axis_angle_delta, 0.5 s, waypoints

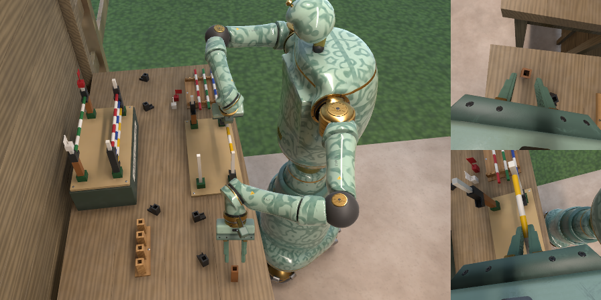R 363 -31 167, -1 -51 -86, -100 1 0, 11. L 411 512 101, 7 49 -87, 99 -14 0, 38. Base. Camera 517 1054 1188, -9 -67 -74, -99 14 0

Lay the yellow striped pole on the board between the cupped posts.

right position: -0.1 0.0 -4.7; rotation: 0.93 -0.24 0.27 0.4; gripper: 0.7
left position: 0.0 0.0 0.0
base: 0.0 0.0 0.0
